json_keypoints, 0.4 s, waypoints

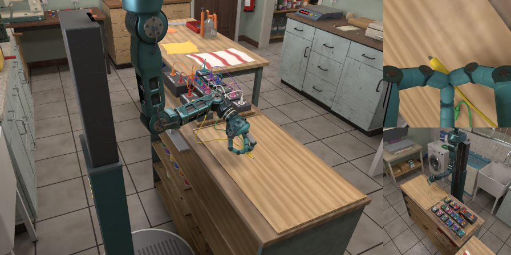R 426 -119 957, 24 -40 -88, -25 85 -46, 2, tips 0 -7 133, 10 6 136, -8 5 136. Base. Camera -186 -933 1717, 35 76 -54, 91 -40 1
{"arm": {"points": [397.3, -70.8, 1063.4, 428.5, -128.3, 962.2, 422.9, -109.8, 952.3], "thumb": [0.0, -7.1, 132.9], "index": [9.5, 5.5, 136.1], "middle": [-8.1, 4.7, 136.4]}, "base": [0.0, 0.0, 0.000]}

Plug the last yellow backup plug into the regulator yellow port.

{"arm": {"points": [352.9, -17.3, 1115.2, 411.2, -53.7, 1016.3, 411.6, -34.3, 1011.5], "thumb": [0.0, 1.4, 127.7], "index": [-7.6, -4.6, 122.2], "middle": [8.8, -5.3, 121.4]}, "base": [-0.1, 0.0, 0.000]}
